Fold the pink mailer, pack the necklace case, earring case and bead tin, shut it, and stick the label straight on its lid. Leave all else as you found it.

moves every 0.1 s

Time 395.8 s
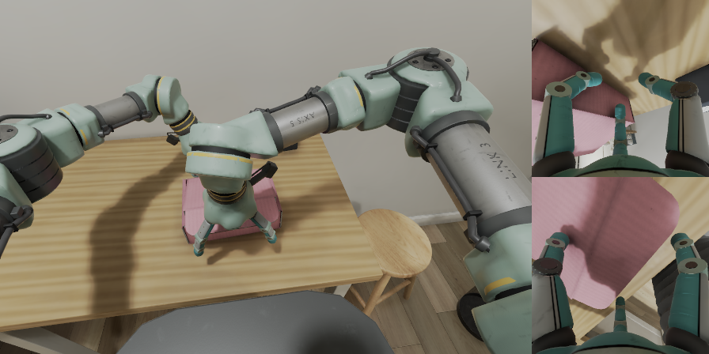C546 R486608327496598521519521404142t500417647i570541647m429541647e554541336 L472620380541591501488504599060t500537647i533481646m468481647e417557316 E492546

hold
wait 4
R500495505495500499500 L501499497
R499492511491500499500 L501499496
R498493515494500499500
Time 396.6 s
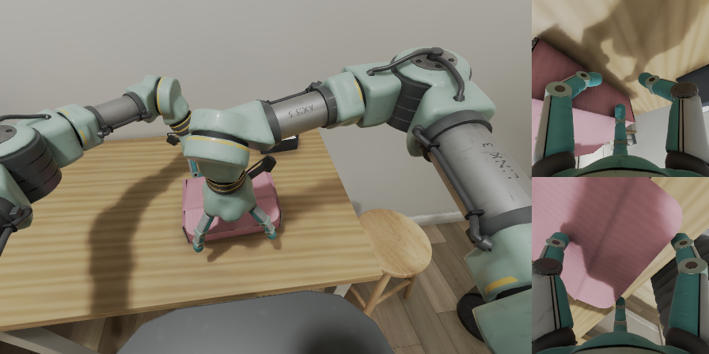C546 R486607330497599515519515403142t500417647i570541647m429541647e555541336 L472620379541591501488504599060t500537647i533481646m468481647e417557316 E492546

R498498515501500500500
R498503514508499501500
R497505515512500502500
R497506516511500502500
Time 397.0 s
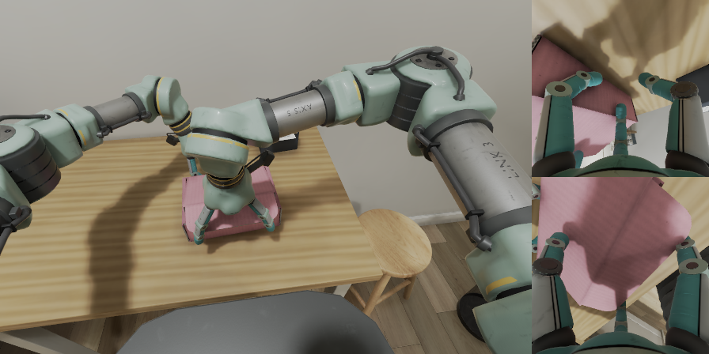C546 R485608335496597522520523405142t500417647i571543646m429544646e555540336 L472620380541591502488504599059t500537647i533482646m468483646e417557315 E492546

R496505518i500497500m500497501
R496504520500500501500m500496501
R496502522495500500500m500494501 L502499497500499500500i499498500m499496500
R496502522491501499500i500496501 Lm499495500
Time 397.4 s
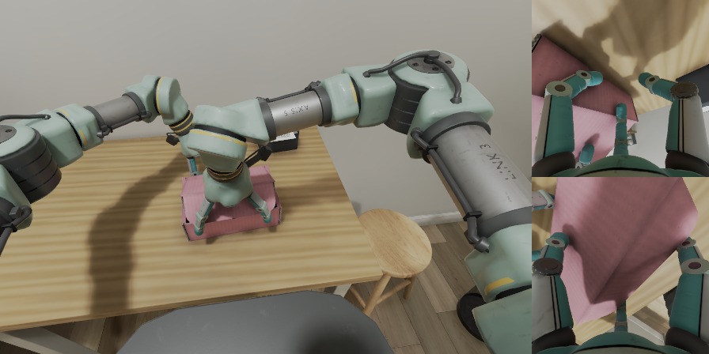C546 R483609341495597522520522405142t500417647i571542646m429543646e555541336 L472620380541591502488504599058t500537647i533483646m468484646e417557315 E492546

R496502522489501498500i501496501m500494501
R496503522486501497500m500494501 Li499497500m499495501
R496503522486500497500t500501500i500497500 Lm499495501
R497502516489500498500m500495501 Li499498500
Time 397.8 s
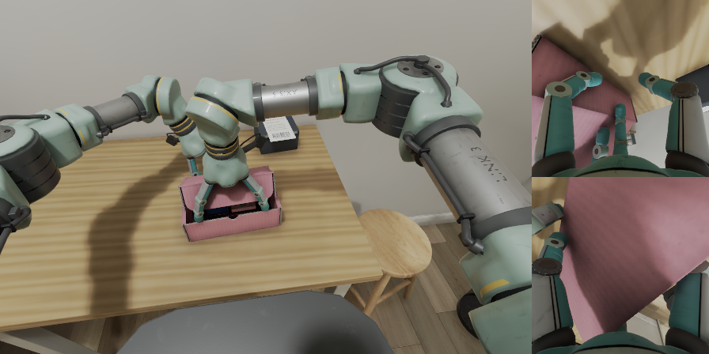C546 R482611349499600506520507402142t500417646i571540647m429540646e553543336 L472621380541591502488504599059t500537647i532481646m468482647e417557315 E492546

Ri500498500
Rt500502501m500497501 Lm499496500
Ri501499500
Ri501500500m500498501
L500498498t500495500i496502500m503500500
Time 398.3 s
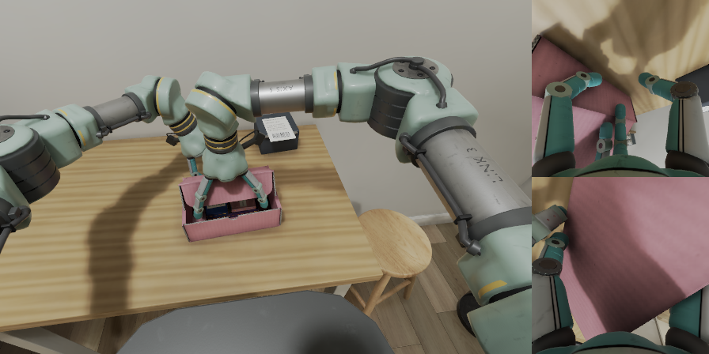C546 R482611350499600504521504402142t500417647i572540646m428540647e551543336 L472620380541591502488504599059t500537647i532481646m467481647e417557315 E492546

Rm501498501 L493495501499499499500m504502500
Rt500502501i499500501 L484491503496496498500t500495500i496503500
L474484500490490494500t500495500i496503500m504503500
Rm501499500 L469478494483483490500t500495500i496503500m504503500
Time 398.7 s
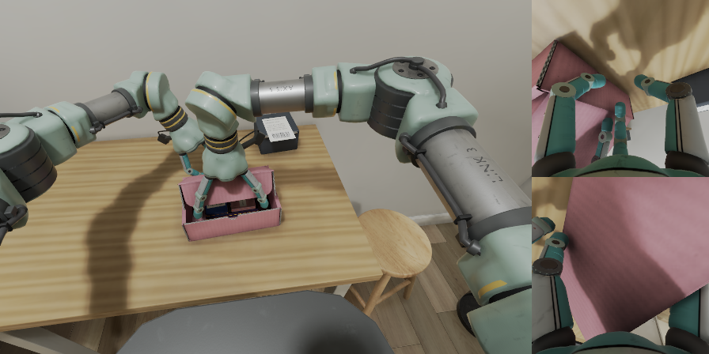C546 R481611350499600504520504402142t500417647i572541647m428540647e551544336 L468618380543590499483509598049t500531647i528484646m471483647e416556315 E492546

Ri499500500 L466473489478479488500t500495500i496502500m504503500
Rt500503500 L466471486475477486500t500495500i496502500m504502500
R501500499i499500500m501499500 L466471485474476486500t500495500i496502500m504502500
L467472484475476486500t500495500i496502500m504502500
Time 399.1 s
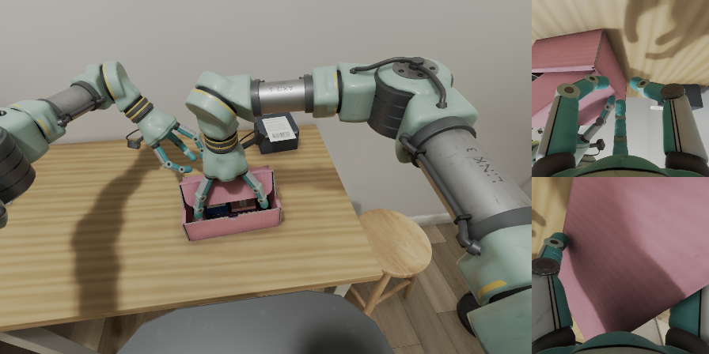C546 R482611350499600504520504402142t500418646i571541647m429541646e551544336 L455608376561579488460543581035t500524647i522487646m477487647e410554313 E492546

Rt500503501 L472473483477478488500t500495500i496502500m504502500
L478473481480482489500t500495500i496502500m504502500
Rt500503502 L491475478485487492500t500495500i496503500m504502500
Rm500499501 L502476475490491495500t500495500i496503500m504503500
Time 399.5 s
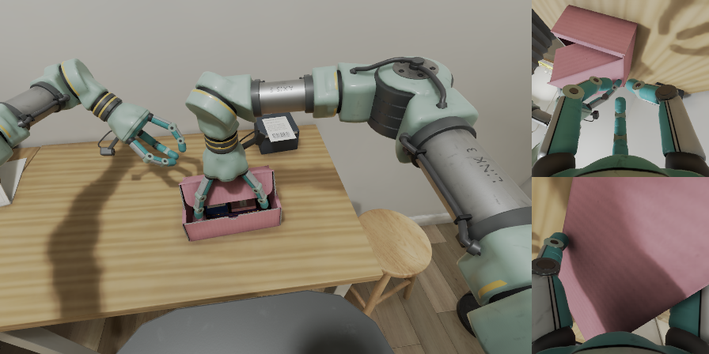C546 R482611350499600504520504402142t500418646i571541647m429541646e552544336 L448600371572568486452563561026t500518647i518489647m481489647e401554308 E492546

L513478473t500495500i496503500m504503500
L518479473498498499500t500495500i496502500m504503500
L518482476t500495500i496502500m505502500
L515486481t500495500i496502500m505502500
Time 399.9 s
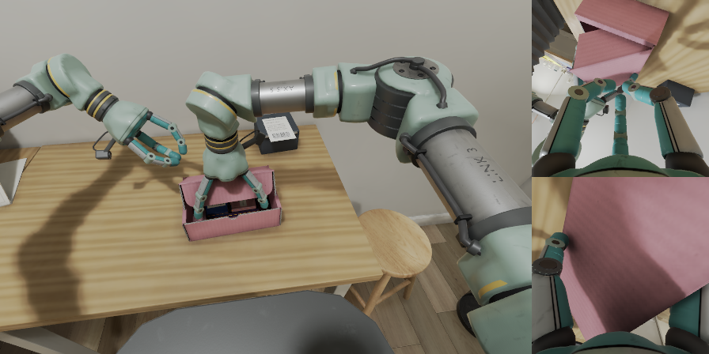C546 R482611350499600504520504402142t500418647i571541647m428541647e552544336 L452593362574566486451567556014t500512647i514492647m486492647e392553302 E492546

Ri499499500 L510491488t500495500i496503500m505502500
Rt500504501 L507496494t500495500i495503500m505503500
L509502493498500499500t500496500i495503500m505503500
Rm502498501 L514508490497500499500t500497500i495503500m505503500
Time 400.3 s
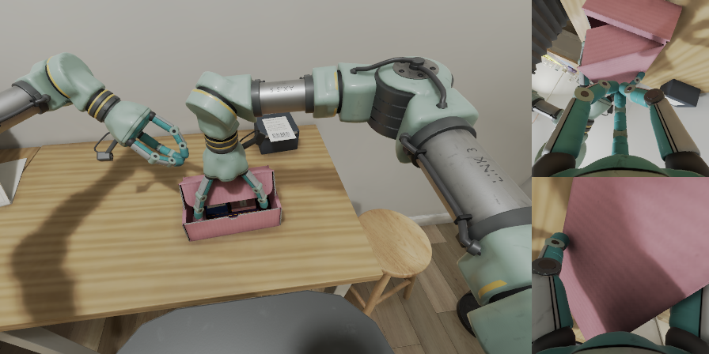C546 R482611350499600504520504402142t500418646i570541646m428542647e552544336 L456592359574565486451567556002t500506647i509495647m491495647e390552300 E492546

Ri500499501 L518512487497500499500i495503499m505503499
L518513486t500496498i495503497m504503497
Ri500499501 L514511487501500500500t500494497i494503496m506504496
L509508488504500501500
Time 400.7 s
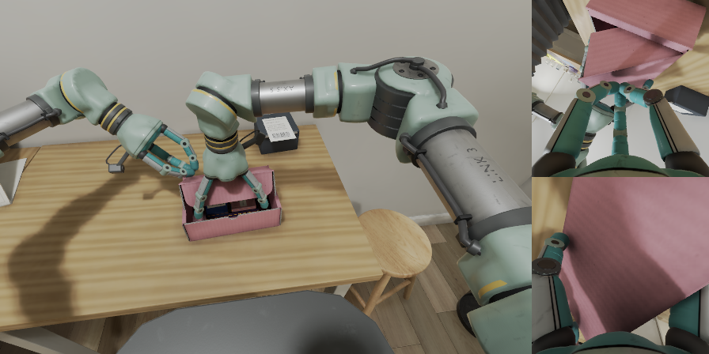C546 R482611350499600504520504402142t500418646i571542647m429541647e552544336 L461596355575565485452568555000t500505647i507495647m493495647e389556299 E492546

L505507489506500501500
R501499499501500500500 L503506490507500502500
R501497498505500501500 L502504492
R502494498509500502500t500504502i499498500 L502503494503500501500i496504498
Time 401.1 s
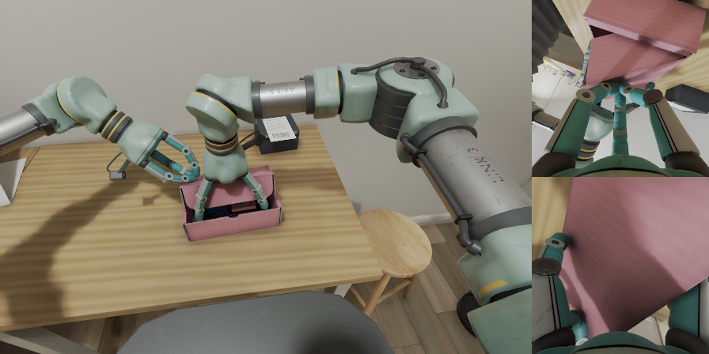C546 R482611350499600506520506402142t500418646i571541647m430542647e552544336 L462598352574567489451564559000t500505647i506495646m493495647e386557296 E492546

R502491498512500502500m500497500 L502502496t500496497i496503498
R502490498513500503500t500499500 Li496503498
R501488498514500503500t500497499i501499500 Lm505503497
R502487498513500503500 L502501497501501501500t500496498
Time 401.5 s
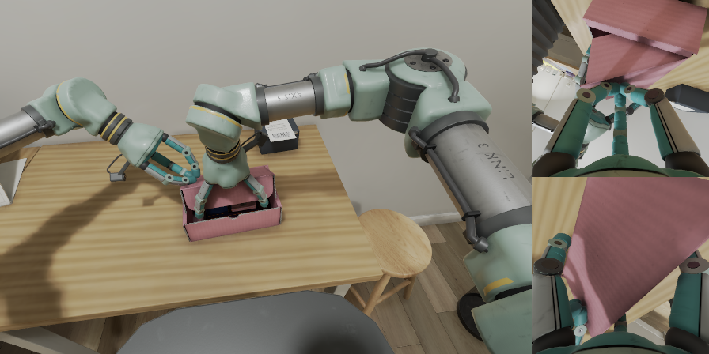C546 R482608350495597523520523405142t500419647i571540647m430542647e554541336 L462598352574567490450563560000t500506647i506495646m493495647e385558295 E492546

R502486498513500503500t500498499m499497500 L502502496502501501500
R502488498512500503500 L502504495503500501500i497502498
R502494496510501503500i500499500 L503509491507500502500
R502501493507501502500m500496501 L503513489511500502500t500496498
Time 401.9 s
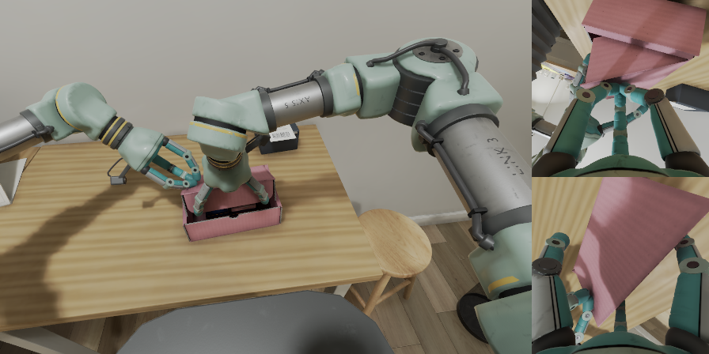C546 R482605349492594535520535409142t500418647i571540647m429542646e555538336 L462600351573568493450560562000t500506647i506495646m493495647e384558294 E492546

R502506490504501501500 L504516487513500503500e488505487
R503507488 L503515488513500502500
R504503486i500501500 L503512490510500502500
R504494483499500500500 L502509493507500502500t500487492i486508490m516509489
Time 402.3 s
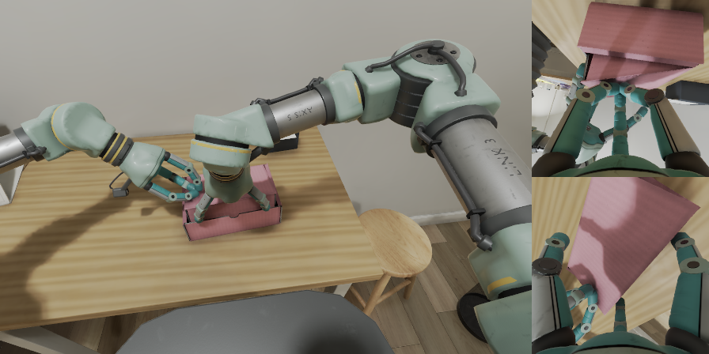C546 R483607346492592538519539410142t500418647i571540647m428541646e555538336 L463604348571570503449549571000t500506647i506495646m493495647e379559289 E492546

R503481483492500498500m501496501 L502508495506500502500t500478485i475515479m527516478
R502469484485500497500m501500500 L502509496507500502500t500474482i470518473m531518472
R500462488481500496500m500502500 L502511495508500502500
R499463490481500496500m500503500 L502512494508500502500i471518474m530518473
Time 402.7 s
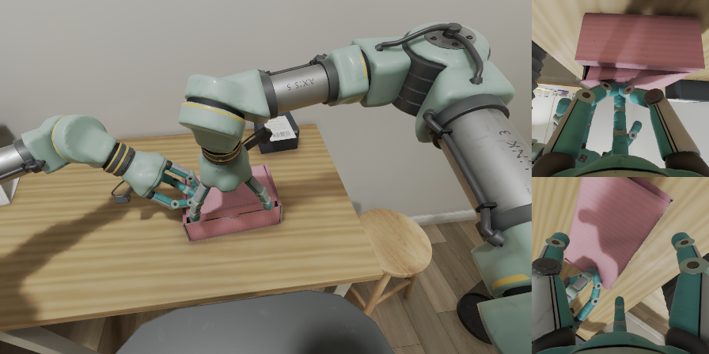C546 R484598341495597525520526406142t500418647i571541647m429539647e556533335 L463608347569572509447542574000t500504645i505495645m494496646e378561287 E492546

R499474493486500497500 L502510495507500501500
L502508496505500501500t500475483i471519474m530519473
L502506498
L502505498502500501500
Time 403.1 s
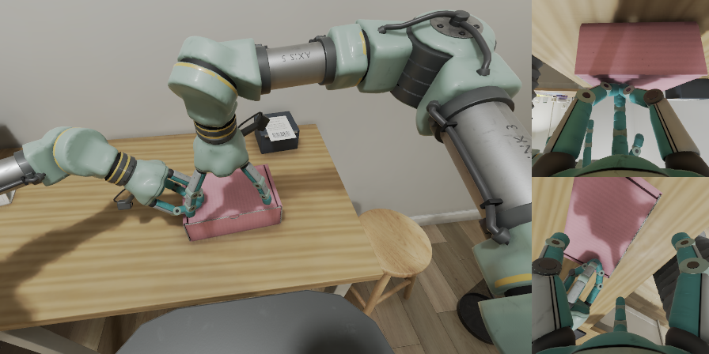C546 R483592339497599513521514403142t500418647i571541647m429541647e555530335 L463611346568572514447536577000t500504646i505495645m494496646e377562285 E492546

hold
L501498499t500478484i474517477m528517476
L497485498t500484490i480513485m521513484
L494471498t500490494i488508492m513508491
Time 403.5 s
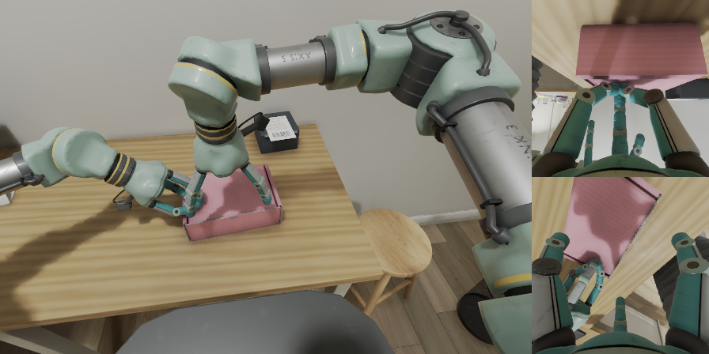C546 R483592339497599513521514403142t500418647i571541647m429541647e555530335 L463610345568572514447535577000t500504646i505495646m494496646e376562284 E492546

L493465498t500497498i496503498m505503497
L494471498t500499499i498501499m503501499
L497483498t500498498m503501498
hold
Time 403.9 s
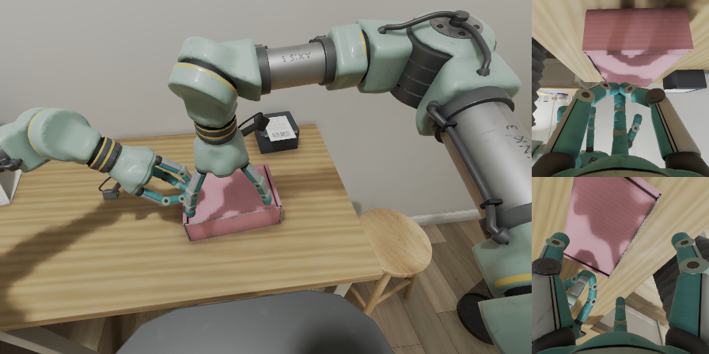C546 R483592339497599513521514403142t500418647i571541647m429541647e555530335 L460602345568572515447535577000t500506646i506495646m493495647e374558283 E492546

L501496499
Lm504502498
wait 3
Li497502498
R502498499 L502499500
hold
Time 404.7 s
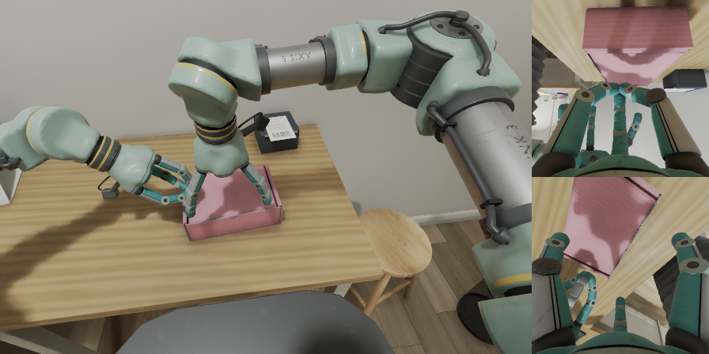C546 R483592339497599513521514403142t500418647i571541647m429541647e555530335 L460601345568572514447535577000t500506646i506495646m493495646e374557283 E492546

hold
hold
R499496509502494504500t500504500i496498500m504498500 L496497504509512505500
R497493520504487507500t500512500i489494500m510494500 L491496509518524510500
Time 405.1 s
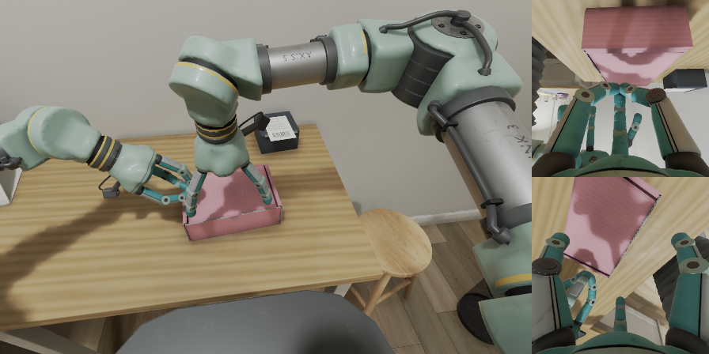C546 R483592339497599514522514403142t500419647i570540647m430540647e555530335 L460601345568572514448533579000t500506646i506495646m493495646e375557283 E492546

R496491529505482510500t500512500i490494500m509495500 L487494513524533514500m504503498
R496491531505481510500t500510499i491495499m509495499 L487495513525535516500
R497491531505481511500t500506500i491494500m509495500 L486495513526535516500
R498492530506482510500t500505500i490494500m509495500 L486495513526536516500t500496499
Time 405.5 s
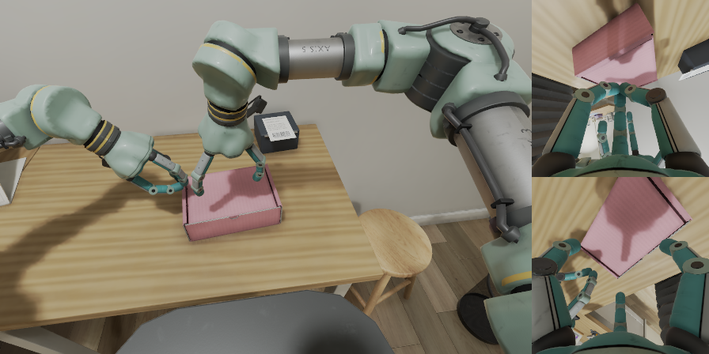C546 R481589350482597517540523411116t500434646i557533647m443533647e562532335 L455600350559580511482500598000t500506646i506495646m493495646e377552287 E492546

R500493529507482510500t500505500i490494500m510494500 L485495513526536516500m505502498
R502494529508482510500t500506500i490494500m509495500 L486494513526536516500
R505495529509482510500t500507500i490494500m509495500 L486495513527535516500
R506497528509482510500t500508500i490494500m510494500 L486495512526535516500
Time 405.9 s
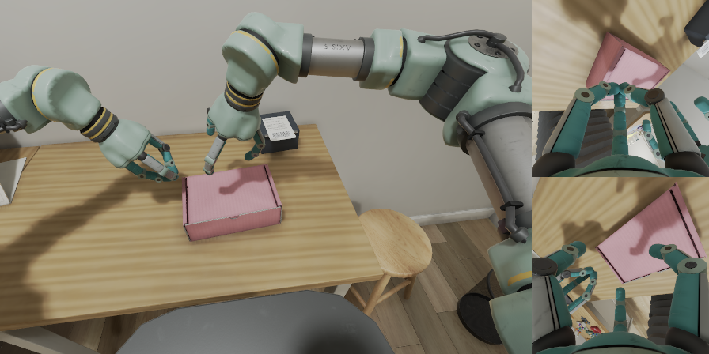C546 R480588359468593519553534422095t500440647i546526647m453527647e569537335 L450599354550586513521474594000t500506647i507494646m493495647e379548290 E492546

R508498527510483510500t500509500i490494500m510494500 L486495512526535515500
R510499526511483510500t500509500i489494500m510494500 L487495511523532514500
R512500525512484510500t500509500i489494500m511494500 L491496508517522510500i496503498
R514501524512484509500t500511500i489494500m511494500
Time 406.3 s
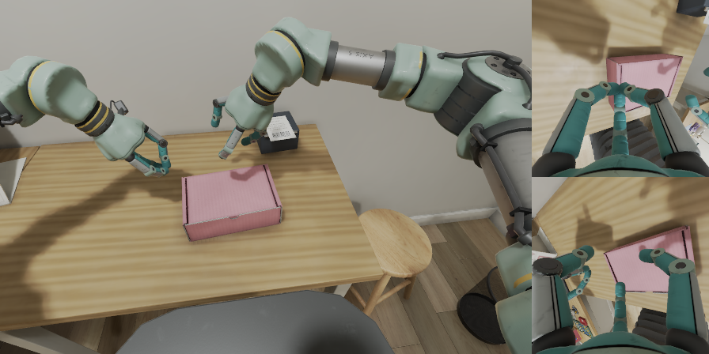C546 R483587370452585522564551442066t500452647i532518647m466519647e577543334 L444598359540589521563456564000t500506647i507494646m493495647e379545289 E492546

R515502522512484509500t500512500i489494500m511493500
R517503521513484509500t500512500i495497500m505497500 L501499499500501500500
R519504520514485509500t500512500i496498500m506497500
R520505519514486509500t500512500
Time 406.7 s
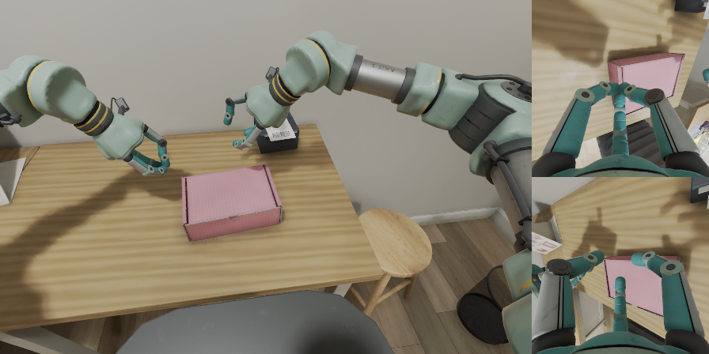C546 R488588378439576523567565464042t500467647i523513647m476514647e586551332 L444598360540589522566455561000t500506647i507495646m493495647e379545289 E492546

R522506517515487509500t500506498i490494496m511494496
R523506515515487509500t500503500i499499500m501499500
R524507513516487509500t500502500m499500500
R525507512516487509500
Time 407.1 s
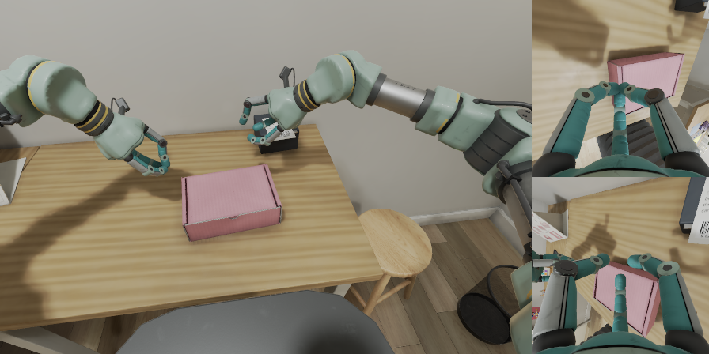C546 R495590384428564525563576487031t500474646i519511646m481511646e594559328 L444598360540589522566456561000t500506647i507495646m493495647e379545289 E492546

R526509510517488509500
R527509508517489509500
R528510506518489508500
R529510506518490508500
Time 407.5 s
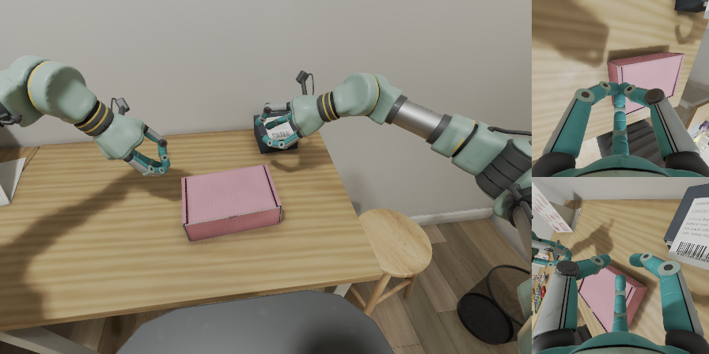C546 R504594388418551526555583511032t500476646i521512647m480512646e601569322 L444598360540589522565456561000t500506647i507495646m493495647e379545289 E492546

R529510504519490508500
R530511503519491509500
R530512501519492508500
R531512499520493508500
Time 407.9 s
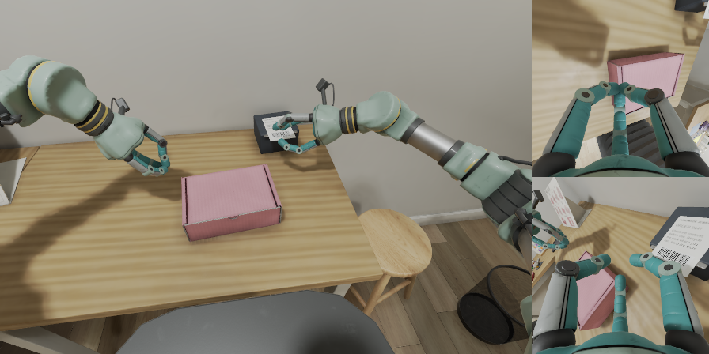C546 R514597389411537526544583535032t500476646i521512647m479512646e606579315 L444598360540589522565456561000t500506647i507495646m493495647e379545289 E492546

R530512498520494508500
R529513497519494508500
R525513499517495507500
R519513501513496506500
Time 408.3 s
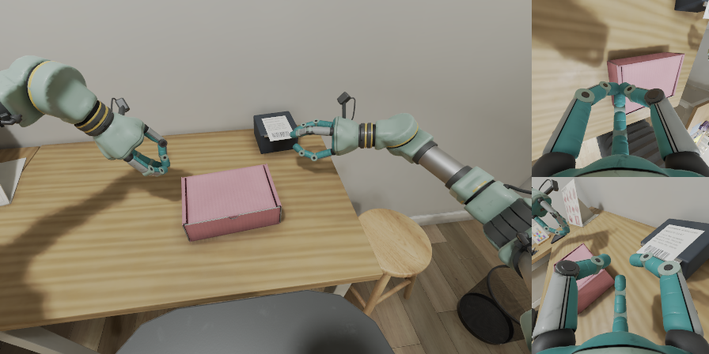C546 R523601389407524526535577553032t500476646i521512647m479512646e608589309 L444598360540589522566456561000t500506647i507495646m493495647e379545289 E492546

R509512503509498504500 Lm505503497
R502511505505499502500
R496511506
R495510506
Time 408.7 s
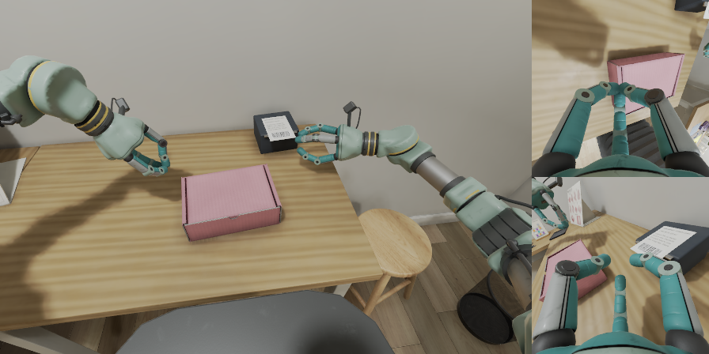C546 R526606391405517526530573562032t500476646i521512647m479512646e605593309 L444598360540589522566456561000t500506647i507495646m493495647e379545289 E492546

R494510506 Lm504503498
R494510506
R495509506
R496507504
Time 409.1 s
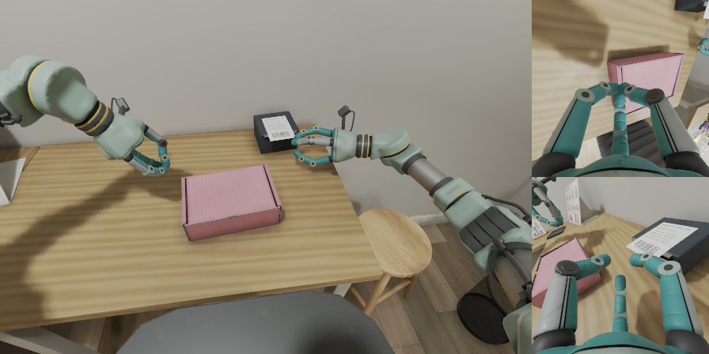C546 R524610393405517526530573562032t500476646i521512647m479512646e601595311 L444598360540589522566456561000t500506647i507495646m493495647e379545289 E492546

R498503502
hold
hold
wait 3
R499498499 L499499498
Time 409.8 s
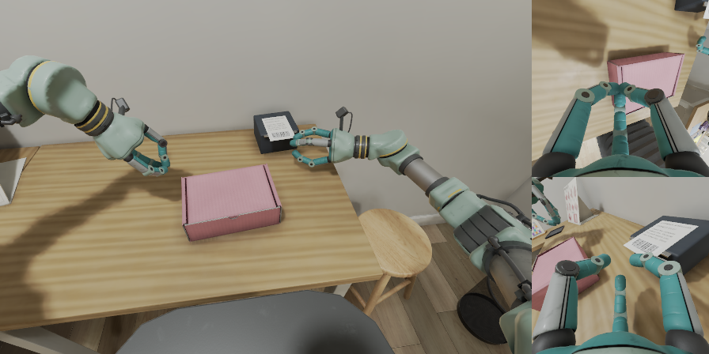C546 R523611394405517526530573562032t500476646i521512647m479512646e600595311 L444598360540589522566456561000t500506647i507495646m493495647e379545289 E492546

hold
hold
Li496503498
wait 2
R495498504
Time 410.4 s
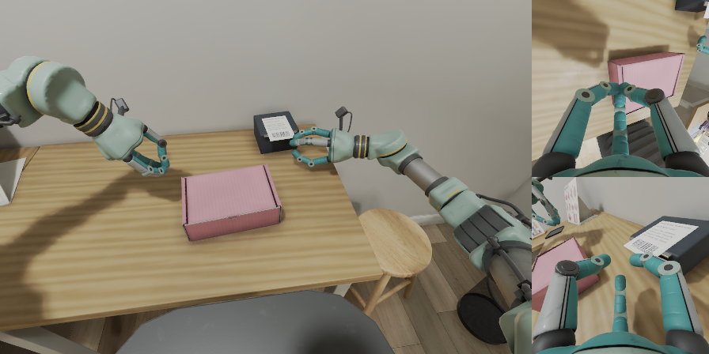C546 R523611394405517526530573562032t500476646i521512647m479512646e600595311 L444598359540589522566456561000t500506647i507495646m493495647e379545289 E492546

R490498510
R486498515
R486498515
R488498514
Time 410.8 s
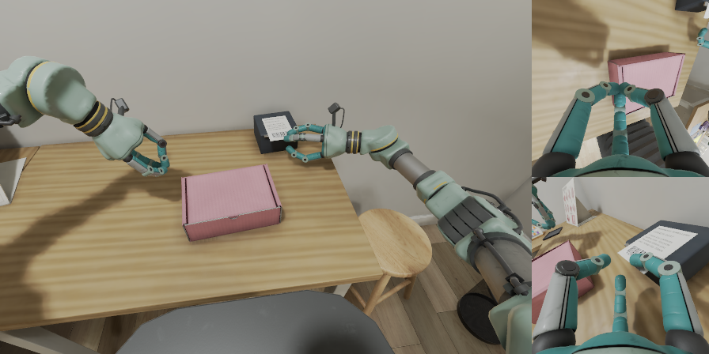C546 R519611399405517526530573562032t500476646i521512647m479512646e594594315 L444598359540589522565456561000t500506647i507495646m493495647e379545289 E492546

R489498513 L500498499
R491499512 L500498499
R492500511
R494501506
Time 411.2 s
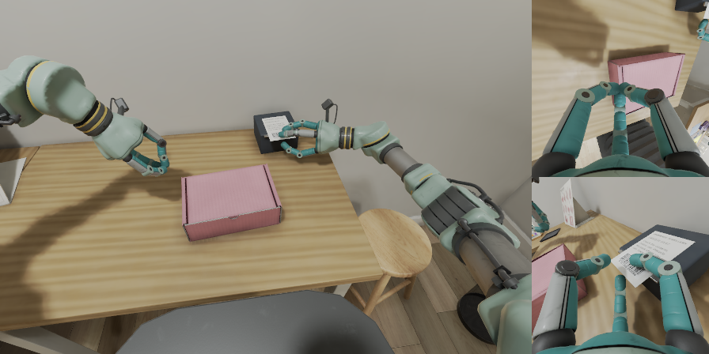C546 R516612404405517526530573562032t500476646i521512647m479512646e587592320 L444598360540589522566456561000t500506647i507495646m493495647e379545289 E492546

R497501502
hold
hold
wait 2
Rt500504500i495497500m504498500
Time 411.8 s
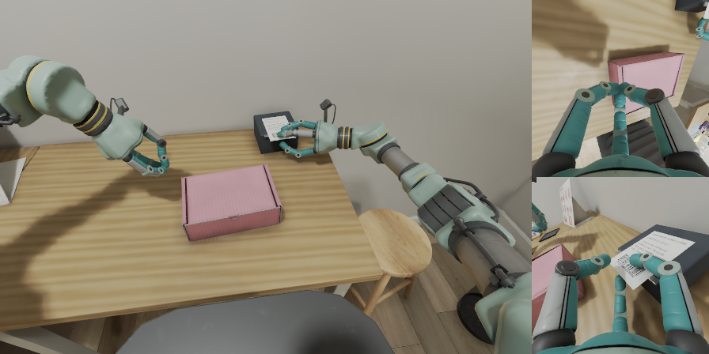C546 R515612405405517526530573562032t500476646i521512647m479512646e586592321 L444598360540589522566456561000t500506647i507495646m493495647e379545289 E492546

hold
Rt500504500i495497499m504498500
Rt500504500i495497499m504498500
Rt500504500i495498500m504498500
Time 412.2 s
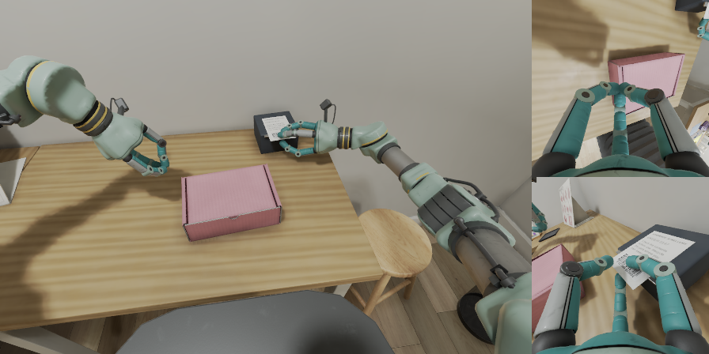C546 R515612405405517526530573562021t500481646i515508646m484509647e586592320 L444598360540589522565456561000t500506647i507495646m493495647e379545289 E492546

Rt500504500i496498500m504498500
Rt500504500i496498500m504497500
Rt500504500i496497500m504497500
Rt500504500i496498500m504497500
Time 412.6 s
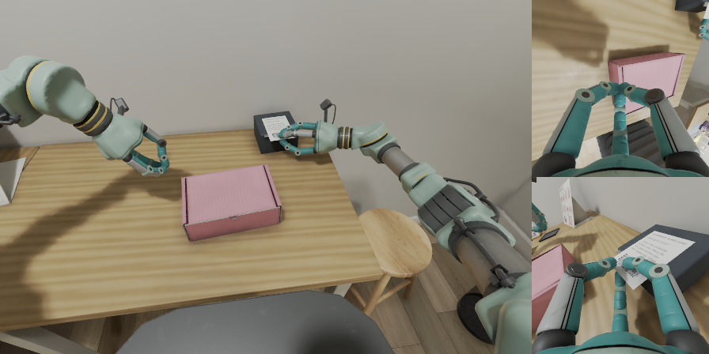C546 R515612405405517526530573562010t500486646i511506647m488507647e586592320 L444598360540589522565456561000t500506647i507495646m493495647e379545289 E492546

Rt500504500i495498500m505497500
Rt500504501i495498500m505498500
Rt500504500i494498499m506497499
Rt500505500m502500499
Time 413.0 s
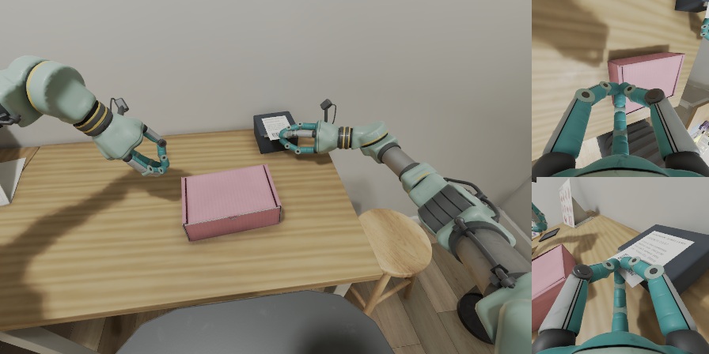C546 R515612405405517526530573562003t500491647i509503648m491504648e586592321 L444598360540589522566456561000t500506647i507495646m493495647e379545289 E492546

Rt500502499i494499498m505498498
Rt500504497i490497495m509496495
Rt500504497
Ri491497495m508496496
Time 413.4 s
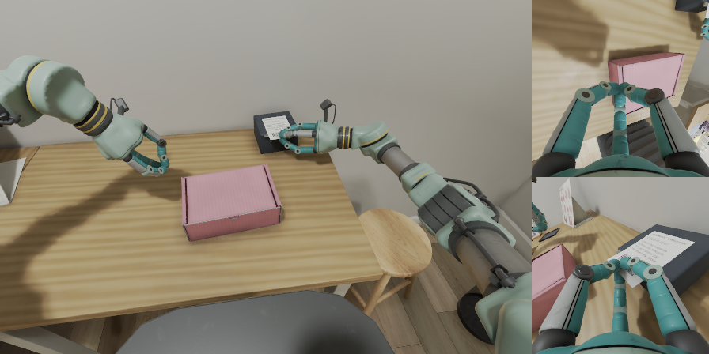C546 R515612405405517526530573562001t500492646i508502648m492504647e586592321 L444598360540589522565456561000t500506647i507495646m493495647e379545289 E492546

Ri490497495m508496496
Rt500505497i489497494m509495495
hold
R500494498
R501485497
R502477496t500505498
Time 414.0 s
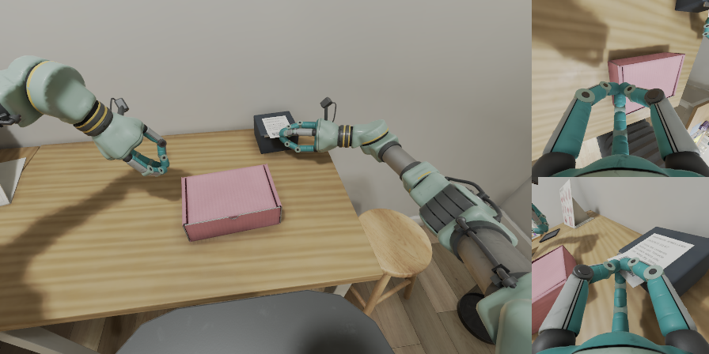C546 R515610404405517526530573562000t500493646i507502647m493504647e587591320 L444598359540589522565456561000t500506647i507495646m493495647e379545289 E492546

R503473495i490496494m509494494
R499471490499499500500
R490468483497499499500i490496495m509495495
R478466472493499498500
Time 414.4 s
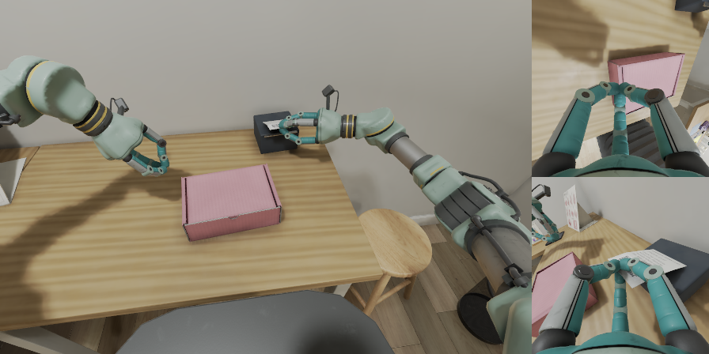C546 R514600401405518525530574560000t500493646i507502647m493504647e592589319 L444598360540589522565456561000t500506647i507495646m493495647e379545289 E492546

R468464462490500498500
R463466453488500498500
R461468447486499498500
R462474442485499497500
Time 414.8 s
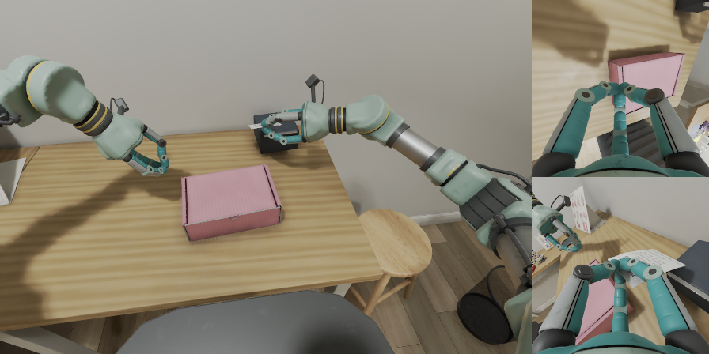C546 R501589385406525522532581549000t500493646i507502647m493504647e600584317 L444598360540589522565456561000t500506647i507495646m493495647e379545289 E492546

R464478440485499497500
R467485437485500496500
R470491435484500496500
R475495441486500497500
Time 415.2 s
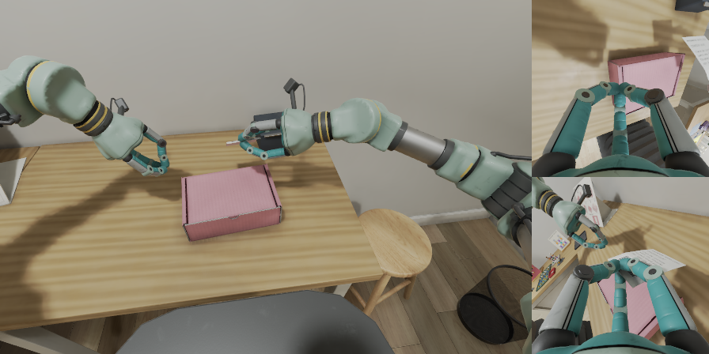C546 R491585367407532517536586537000t500493646i507502647m493504647e605576318 L444598360540589522565456561000t500506647i507495646m493495647e379545289 E492546

R483498454489500498500
R490499472493500499500
R496499486
hold
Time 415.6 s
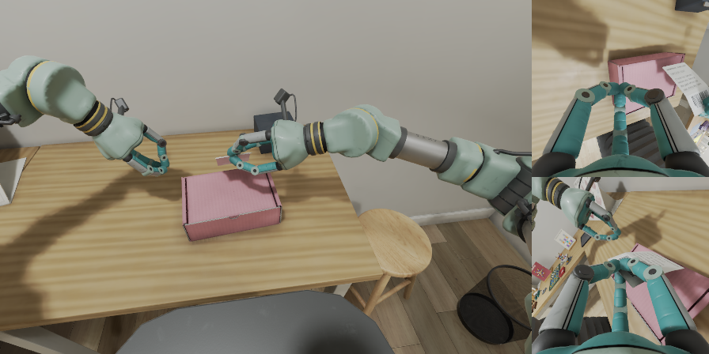C546 R487585355407535514538588528000t500493646i507502647m493504647e605573318 L444598360540589522565456561000t500506647i507495646m493495647e379545289 E492546

hold
R500499498
hold
R500504497
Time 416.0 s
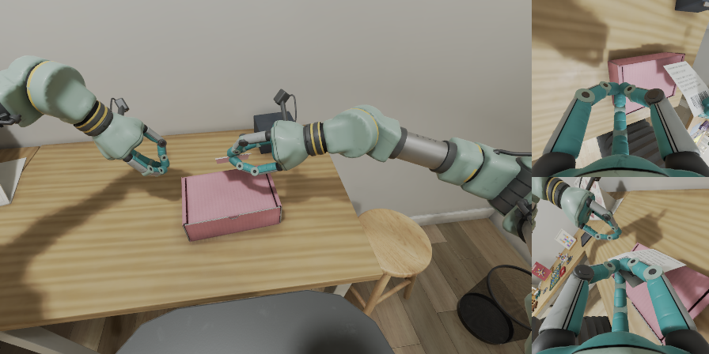C546 R487585354407535514538588528000t500493646i507502647m493504647e605573318 L444598360540589522566456561000t500506647i507495646m493495647e379545289 E492546

R501511496e501504498
R502517495
R502518495500499500500
R501516496 L501499499
